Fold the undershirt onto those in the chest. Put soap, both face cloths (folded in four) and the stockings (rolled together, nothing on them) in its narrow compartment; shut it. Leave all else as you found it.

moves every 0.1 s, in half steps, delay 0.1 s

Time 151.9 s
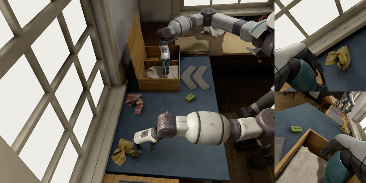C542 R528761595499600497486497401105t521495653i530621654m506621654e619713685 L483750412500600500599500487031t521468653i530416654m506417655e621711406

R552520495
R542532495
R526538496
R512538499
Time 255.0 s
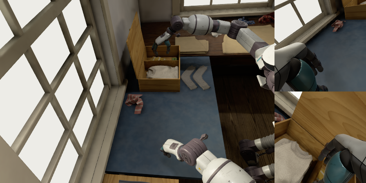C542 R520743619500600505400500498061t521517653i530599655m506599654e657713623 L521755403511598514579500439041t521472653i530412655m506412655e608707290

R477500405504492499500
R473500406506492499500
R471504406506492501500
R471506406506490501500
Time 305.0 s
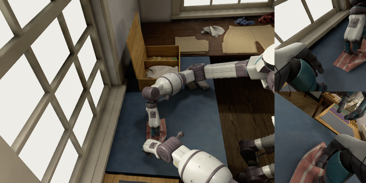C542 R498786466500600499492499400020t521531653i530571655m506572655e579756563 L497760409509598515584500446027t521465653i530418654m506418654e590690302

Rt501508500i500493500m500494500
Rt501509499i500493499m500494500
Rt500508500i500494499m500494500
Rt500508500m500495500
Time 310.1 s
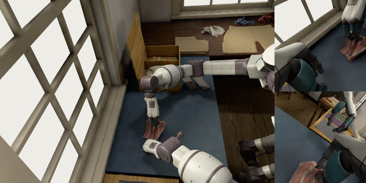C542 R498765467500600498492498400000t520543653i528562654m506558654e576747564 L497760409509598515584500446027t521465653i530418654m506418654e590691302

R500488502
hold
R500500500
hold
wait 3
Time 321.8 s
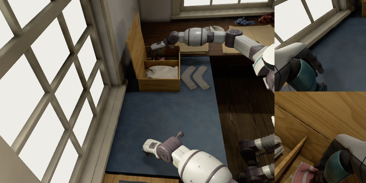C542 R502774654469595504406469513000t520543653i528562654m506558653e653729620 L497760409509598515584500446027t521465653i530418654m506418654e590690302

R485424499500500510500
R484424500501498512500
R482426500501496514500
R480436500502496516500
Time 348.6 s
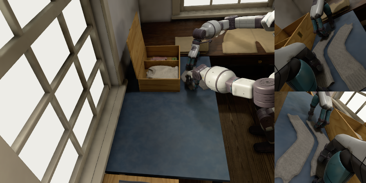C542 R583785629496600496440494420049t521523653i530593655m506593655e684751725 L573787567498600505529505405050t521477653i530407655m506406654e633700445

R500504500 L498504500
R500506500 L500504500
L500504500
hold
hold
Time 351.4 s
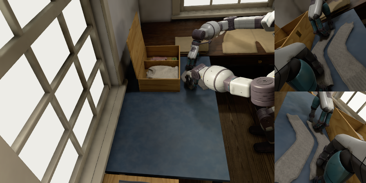C542 R582786627498600497440496420028t521531653i530580655m506580655e682752723 L572788570499600503530503405031t521469653i530420655m506417654e631700448

R494504493t500505500i500495500m500495500 L497504507500500500500t500496500i500505500m500504500
R495506495t501505500i500495500m500495500 L497506507t500494500i500505500m500504500
R493506495t501506500i500495500m500495500 L496506509t501493499i500505500m500504500
R495506495500500500500t500506500i500495500m500495500 L496506509i500505500m500504501
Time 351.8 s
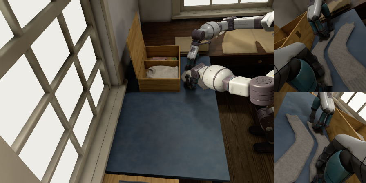C542 R581786625498600497440496420019t521534653i530574655m506574655e680753722 L572788571499600503530503405022t521466654i530426655m506422654e630700449

R494506493t500507500i500495500m500495500 L496506509500500500500t500493500i500506500m500504501
R495506495t500507500i500494500m500495500 L497504507t500495500i500505500m500505500
R493506495t500508500i500494500m500495500 L497504507t500495500i500505500m500506500
R495506497t500508499i500494500m500494500 Lt500494500i500506500m500506500
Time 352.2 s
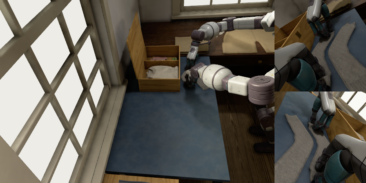C542 R580786624498600497440497420007t521540654i530567655m506567655e679753721 L571788572499600503530503405009t521459654i530433655m506428655e629700450

Rt500508499i500494499m500494500 Lt500494500i500506500m500506500
Rt500508499 Lt500494500m500506500
Lt500493499i500503499m500506499
Rt500504499i500498499 Lt500492499m500506499
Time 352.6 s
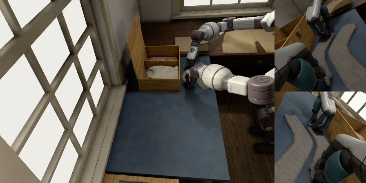C542 R580786624498600497440496420000t521545654i530563655m506562655e678753721 L571788573499600503530503405001t521456654i530437655m506434655e629700451

Rt501513496i499491497m500495498 Lt500495498i500502499m500501499
Rt502522492i499484494m501492496 Lt501486496i500509497m500503499
Rt504529489i498480492m501490495 Lt502476492i499516494m501506497
Lt503470488i499521491m501509495
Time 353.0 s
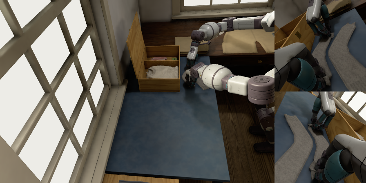C542 R580786624498600497440496420000t521546654i531561655m506560655e679753721 L571788573499600503530503405000t521454654i530436655m506438654e629700451

Lm501508496
Ri494487494 Lt504470488
Rt504527489
hold
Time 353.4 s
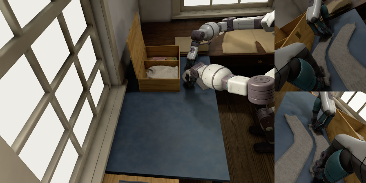C542 R580786624498600497440496420000t521550653i534554652m505560655e679753721 L571788573499600503530503405000t519454654i525436655m506439654e629700451

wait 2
R498498500 L498498500e498492502
R500488500e496492501 L500488500e500486502
R502476500 L502476500
R504460501 L504460501
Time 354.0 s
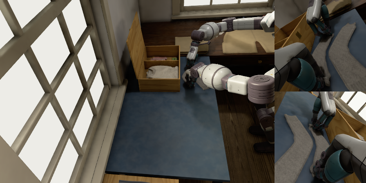C542 R580786624498600497440497420000t520550653i534555653m505560655e678753721 L571788573499600503530503405000t519454654i525436655m506439654e629699451

R512460499 L512460499
R514454499 L516454498
R522456497 L524458497
R528462496e503490505 L528462496e515476486
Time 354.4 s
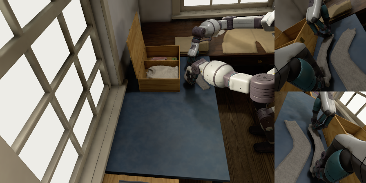C542 R582777624497600497440496420000t520550653i534555653m505561655e678750722 L573779573499600503530503405000t519454654i525436655m506439654e631696449

R530470497e509484512 L530470495
R528478496 L528478498
R522486497 L524486497
R516490498 L516492498
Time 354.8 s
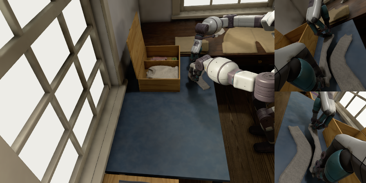C542 R588771623497600497440496420000t520550653i534555653m505561655e680747724 L579773572499600503530503405000t519454654i525436655m506439654e634692446

L508496498
hold
hold
hold
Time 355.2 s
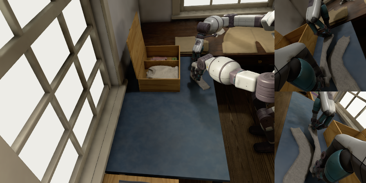C542 R590770623498600497440496420000t520550653i534555653m505561655e681746725 L581772572499600503530503405000t519454654i525436655m506439654e635691445

hold
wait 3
R508500498 L506500499
R514500497 L514500499
R524500497 L524500497
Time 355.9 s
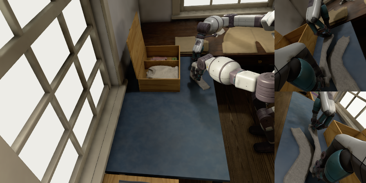C542 R590770623498600497440496420000t520550653i534555653m505561655e681746725 L582772571499600503530503405000t519454654i525436655m506439654e635691444

R530502495 L530502497
R534512497 L532512495e510498490
R530520497 L530522497e508500490
R526530496 L524530497e505506493
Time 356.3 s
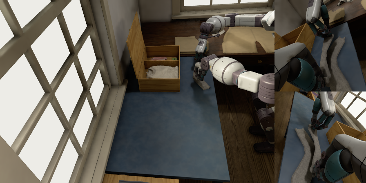C542 R596771622497600497440496420000t520550653i534555653m505561655e684746727 L587773571499600503530503405000t519454654i525436655m506439654e637691442

R520536498 L520536498e501514496
R516536498 L516536497e501512496
R516538498 L518538498e500512498
R514532499 L514532499
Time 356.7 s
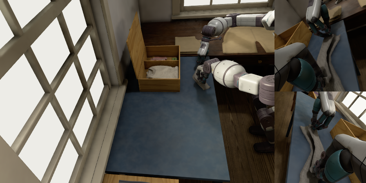C542 R600779621498600497440496420000t520550653i534555653m505561655e689748728 L592781570499600503530503405000t519454654i525436655m506439654e637694441

R512528499 L510526500
R506518499 L504518499
R503514497 L504516499
R500508500
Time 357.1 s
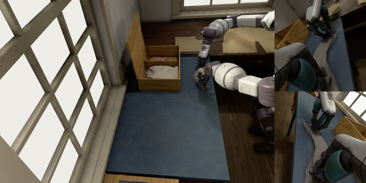C542 R602783621498600497440496420000t520550653i534555653m505561655e691750729 L593785570499600503530503405000t519454654i525436655m506439654e637696441

R500504500
hold
hold
R502500502t504520491i495494497m501495496 L500500498t504475490i503518493m500504497
R503500503t502501498i497507501m501510500 L501500494t503494496i503501498m500489500
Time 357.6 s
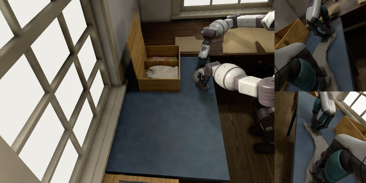C542 R602784621498600497440496420000t520551653i533556653m505561655e691750729 L593786570499600503530503405000t520454654i526436655m506439654e637696441

R503500505t501481501i499526503m501525501 L503500493t502517500i504479501m500472503
R503500505t503479501i501533501m501532502 L503500493t501524500i503472499m500469501
R505500505t503473502i500529501m501523500 L503502493t501527500i502472499
R506500507t500484500i498516499m500512499 L501502494t500514500i501486499
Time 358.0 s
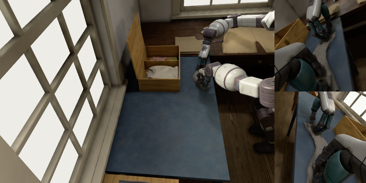C542 R603784622498600497440496420037t522531653i531587655m506591656e692750729 L594786568499600503530503405043t521474653i530411655m506409655e638696440

R504500507m500502499 L503500493t500504500
R503500505t500497500i499502500 L503500493
R503502505 L503500493
R503500505 L503500493t500499500
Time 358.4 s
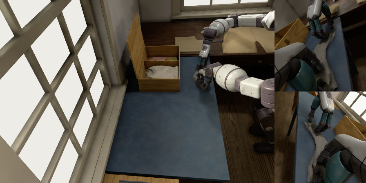C542 R604784623498600497440496420050t521522653i530593655m506593655e693750730 L594786567499600503530503405051t521478653i530406654m505407654e639697439

R503500505 L503500493
R503500505
R505500505 L501502496
R503500505 L503500493
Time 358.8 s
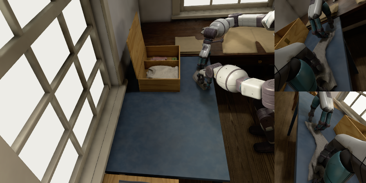C542 R604784624498600497440496420050t521522654i530593655m506593655e694749731 L595786566499600503530503405051t521477653i530406654m505407654e640697438

R503500505 L503500493
R503500505 L503500493
R505500505 L501502494
R503500505 L503500493
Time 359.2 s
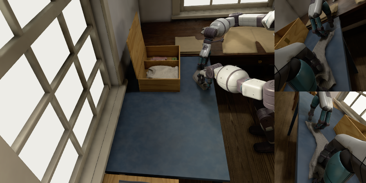C542 R605784625498600497440496420050t521522654i530593655m506593655e696749732 L595786565499600503530503405051t521477653i530406654m505407654e641697437

L501500496
hold
hold
hold
Rt500498500i500503500m500503500 L500488498e502490498
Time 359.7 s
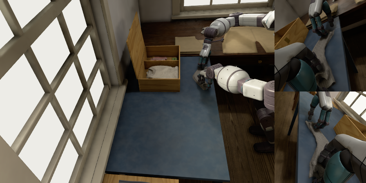C542 R605784626498600497440496420050t521522654i530593655m506593655e696748732 L595786564499600503530503405051t521477653i530406654m505407654e641697436

Rt500497500i500504500m500504500 L501472494e508482498
R500498498498500500500e503496503 L501454487
R500500498497500503500t500498500 L503446477
R498496498497500503500 L504440462500498500500
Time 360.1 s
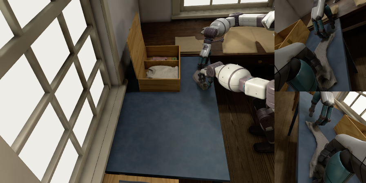C542 R605784626497600496440495420056t521520654i530597655m506597655e696749732 L595780562499600503530503405051t521477653i530406654m505407654e643695435

R502502498497500503500 L508446445498498498500
R500500498 L508452435498496498500
R500504498497500503500 L507462431498496498500
R498506498 L508474435498496498500
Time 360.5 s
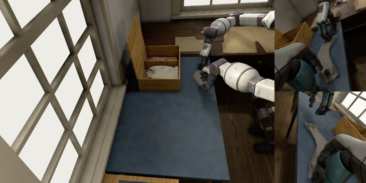C542 R605784625495600494440493420057t521519654i530597655m506597655e698748733 L597769551499600502532502405051t521477653i530406654m505407654e653693427

R498508498 L506484443498496498500e545504472
R498506498498500500500 L505492458498496498500
L503496469
R500504500 L502500483498498498500
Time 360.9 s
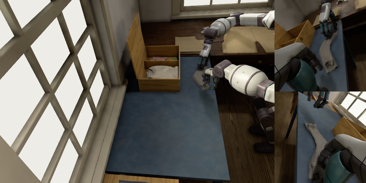C542 R605785625495600492440491420057t521519654i530597655m506597655e699748733 L598766541499600501534501406051t521477653i530406654m505407654e663695420

L501500494
hold
hold
hold
R502502500
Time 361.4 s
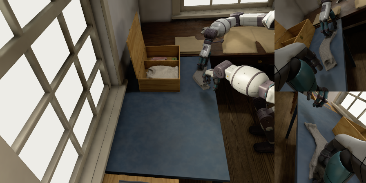C542 R605785625495600492440491420057t521519654i530597655m506597655e699748733 L598766539500600500535500406051t521477653i530406654m505407654e665695419

R500504500
R500504500
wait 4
R500504500t500499500
R500506500
hold
hold
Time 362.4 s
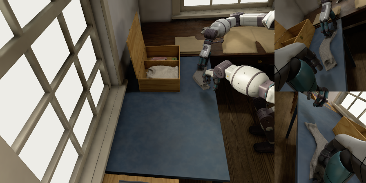C542 R605786625495600493440491420057t521519653i530597655m506597655e699749732 L598766539500600500535500406051t521477653i530406654m505407654e665695419

R500506498t500503500i500496500m500496500
R497506497498500502500t500505500i500495500m500494500
R497506495i500495500
R495506495497500503500i500494500m500494500
R495506495t500505500i500494500m500494500
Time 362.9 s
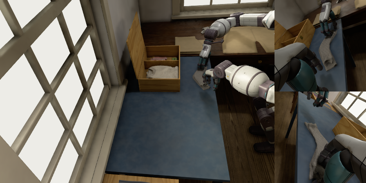C542 R604786624494600493440491420051t521520653i530592655m506592655e698749732 L598766539500600500535500406051t521477653i530406654m505407654e665695419

R495506495497500503500t500505500i500494500m500494500
R496506493495500503500t500506500i500494500m500494500
R497508495t500506500i500494500m500494500
R495508495495500503500t501507500i500494500m500494500
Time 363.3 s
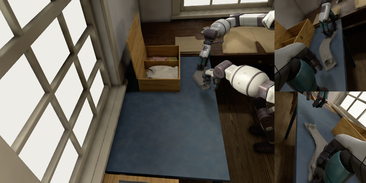C542 R604785623493599491441489420043t521522654i530585655m506585655e698750732 L598766539500600500535500406051t521477653i530406654m505407654e665695419

R495508495495500503500t501508500i500494500m500494500
R495508495495500503500t501508500i500494500m500494500
R495510495495500503500t500508500i500494500m500494500
R494510493493500506500t500509499i500494499m500494499
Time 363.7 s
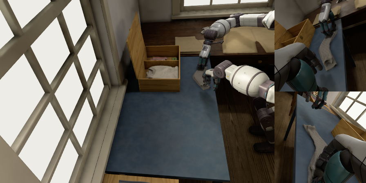C542 R603785622492599489441487421031t521526654i530578655m506578655e698750732 L598766539500600500535500406051t521477653i530406654m505407654e665695419

R494510493493500506500t500509499i500494499m500494499
R495510495491500506500t500509499i500494500m500494500
R495510495491502506500
R497508497490502508500t500506500i500496500m500495500
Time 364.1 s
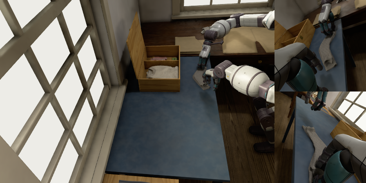C542 R602785621490598486441482421016t521533653i530571654m506570654e699751732 L598766539500600500535500406051t521477653i530406654m505407654e665695419

R497508497490500508500t500505500i500494500m500495500
R497510497491500506500t500505500m500495500
R495510495493500504500t500506500i500494500m500495500
R495510495495500503500t500505500i500495499m500496500
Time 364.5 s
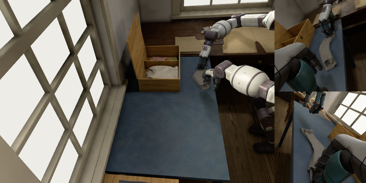C542 R602785621485597481442476422005t521540653i530565655m506565655e702752733 L598766539500600500535500406051t521477653i530406654m505407654e665695419

R495508495t500505500
Rt500506500
Rt500506498i500495498m500497498
Rt501516495i499488496m500494497
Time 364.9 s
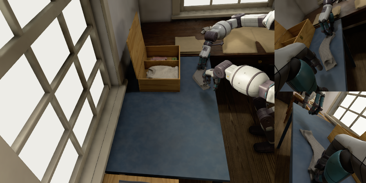C542 R601785620484596479442473423000t521543654i530563655m506562655e703752732 L598766539500600500535500406051t521477653i530406654m505407654e665695419

Rt503525490i499481492m501491495
Rt503528489i499480491m501491495
Rt503527490
Ri496481492
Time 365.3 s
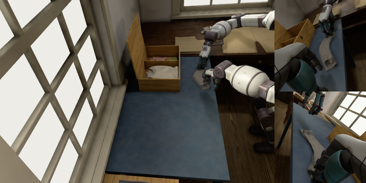C542 R601786620484596479442473423000t522545653i532562655m506560654e703752732 L598766539500600500535500406051t521477653i530406654m505407654e665695419

hold
hold
hold
hold
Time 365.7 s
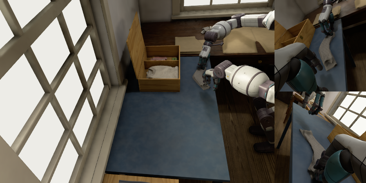C542 R601786620484596478442473423000t521545653i533561655m506560654e703752732 L598766539500600500535500406051t521477653i530406654m505407654e665695419

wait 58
R500498498503500497500
R500488498507500494500
R497476497510500492500
R497468497514500491500
R495468495518500488500i495483492
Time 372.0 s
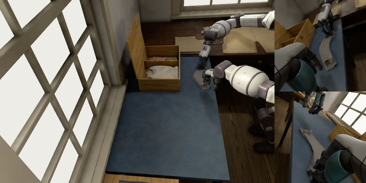C542 R601783619488598483441480422000t521545653i533561655m506560654e697751731 L598766539500600500535500406051t521477653i530406654m505407654e665695419

R494474493521500485500
R494480491521500483500
R492482492521500485500i493484493
R492486490521500485500
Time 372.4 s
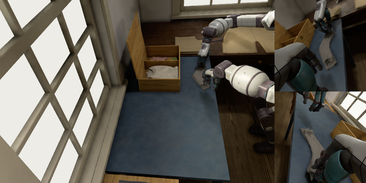C542 R600778619497600495440494420000t522545653i536560654m506560654e688749728 L598766539500600500535500406051t521477653i530406654m505407654e665695419

R491488488521498485500
R493492487519498485500
R493496489518500488500
R494498493514500491500
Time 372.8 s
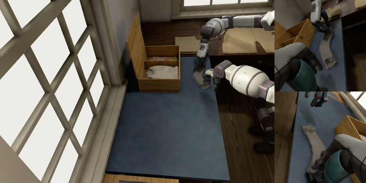C542 R599776617507599509441511420000t521544653i536559654m506560654e676747721 L598766539500600500535500406051t521477653i530406654m505407654e665695419

R494498493511500493500
hold
hold
hold
